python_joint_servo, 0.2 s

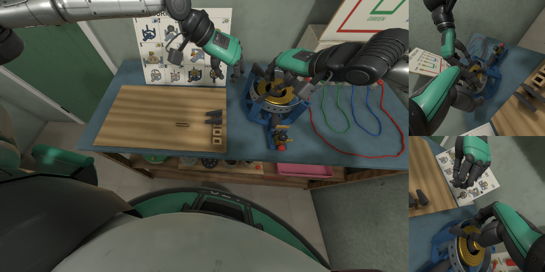R joints 73 61 -71 125 53 -51 21, 495 -105 205, 30 2 -95, 68 70 23, 14, tips 15 32 124, 24 61 125, 6 61 125, -10 40 66, -21 39 60. L joints 104 50 -101 108 111 -42 -49, 482 44 212, 29 -9 -95, 5 100 -8, 20, tips 14 -29 124, 24 -65 126, 6 -64 125, -10 -40 66, -21 -40 59. Torso joints 277. Base. Head 14 57. Camera 105 17 512, 45 13 -88, 24 -97 -2
right.servo_j([1.267, 1.071, -1.232, 2.177, 0.933, -0.888, 0.370])
right.gripper.move(0.014)
right.move_thumb(0.015, 0.032, 0.124)
right.move_index(0.024, 0.061, 0.125)
right.move_middle(0.006, 0.061, 0.125)
right.move_ring(-0.010, 0.040, 0.066)
right.move_little(-0.021, 0.039, 0.060)
left.servo_j([1.811, 0.871, -1.756, 1.888, 1.930, -0.736, -0.848])
left.gripper.move(0.020)
left.move_thumb(0.014, -0.029, 0.124)
left.move_index(0.024, -0.065, 0.126)
left.move_middle(0.006, -0.064, 0.125)
left.move_ring(-0.010, -0.040, 0.066)
left.move_little(-0.021, -0.040, 0.059)
torso.move(0.277)
base.move(0.000, 0.000, 0.000)
head.move(0.248, 0.999)

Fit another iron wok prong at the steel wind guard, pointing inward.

right.servo_j([1.269, 0.909, -1.273, 2.201, 0.711, -1.085, 0.699])
right.move_ring(-0.010, 0.040, 0.065)
left.servo_j([1.850, 1.028, -1.793, 2.003, 1.823, -0.687, -0.690])
left.move_middle(0.006, -0.065, 0.125)
left.move_ring(-0.010, -0.041, 0.066)
left.move_little(-0.021, -0.039, 0.059)
